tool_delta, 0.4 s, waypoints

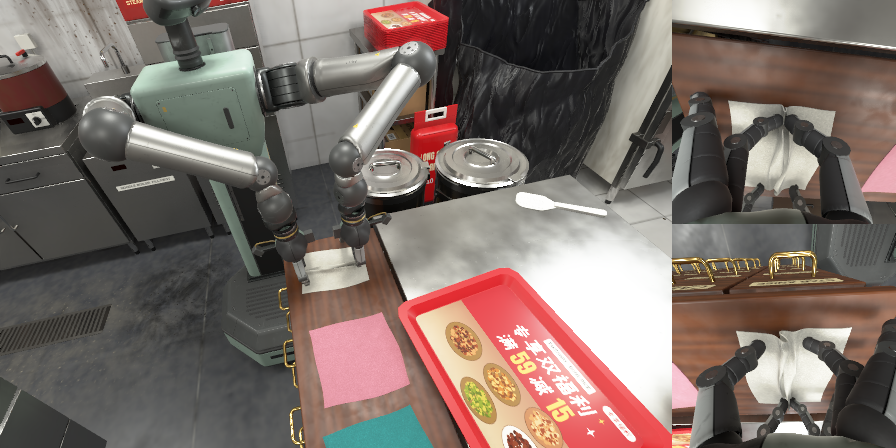R -166 724 614, 10 99 2, -22 0 98, 43, tips 0 -31 145, 23 103 129, 0 30 147, -23 103 129. L -22 726 645, 0 100 -1, 22 -1 -98, 0, tips 0 9 145, 23 -87 142, 0 -8 147, -23 -87 142. Camera 729, -7 67 73, 99 11 0

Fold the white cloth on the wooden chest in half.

R500500505500500500492t500504500i500501500m500496500r500501500 L501499503501500500501t500491496i500498498m500514494r500498498
